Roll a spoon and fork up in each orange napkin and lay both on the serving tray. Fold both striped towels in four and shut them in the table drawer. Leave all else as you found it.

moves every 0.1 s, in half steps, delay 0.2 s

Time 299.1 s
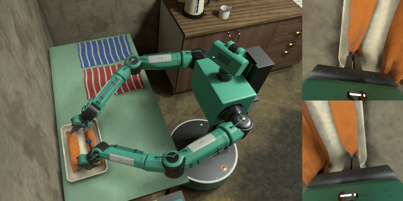C553 R390826435437574477429433478004e480768522 L407826378435574483571567522004e532766363

R525446507506500480500 L524446509505502481500
R531462510507500477500 L532460512507502477500
R543470514508500474500 L541470515508500474500
R554478518510502469500 L553480516510500467500
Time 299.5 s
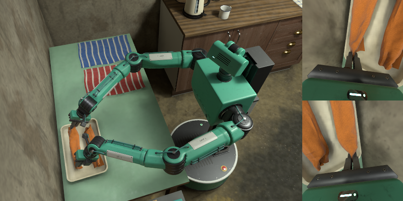C553 R393814437448583480421445475004e481762520 L411814380446583487579556524004e531759365

R559480520511502465500 L558480518511500465500
R561482519512500462500 L561480519512500462500
R556484517511500465500e504490470 L556484519511500465500
R550490513510500469500e505496467 L549492518509502470500
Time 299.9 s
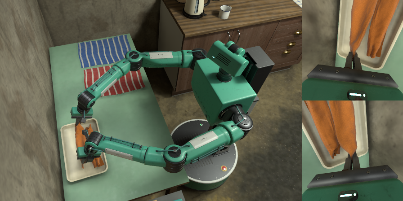C553 R404810440468594487410466472004e481759519 L421809383466594494590534528004e531756366

R536502513507500475500e503506472 L538504512507500477500
R524516509504500483500e501516478 L525518507505500482500
R511526506504500489500e504516474 L510528502503500488500
R503534501505500491500 L501532502502500490500
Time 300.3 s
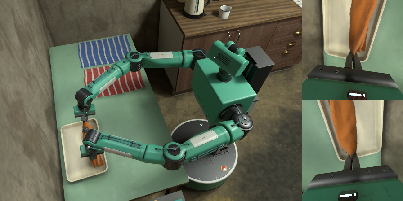C553 R412809443488599493406486470004e482758516 L430809386486599500594514530004e529757368

R492530497502500495500 L494530496500500496500
R484526494497500503500 L484526494498500505500
R475518493495500513500 L474520492495500513500e492512517
R471514493495500518500 L470512491495500518500e493508514
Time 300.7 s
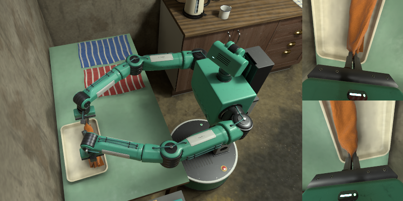C553 R412815442493600495405492470004e482761512 L429815386491600501595508530004e527760372

R467512490495500518500 L467512490495500518500
R467516490496500517500 L469516490496500517500
R467512490496500517500 L469514490496500515500
R472516491494500516500 L472516491494500516500
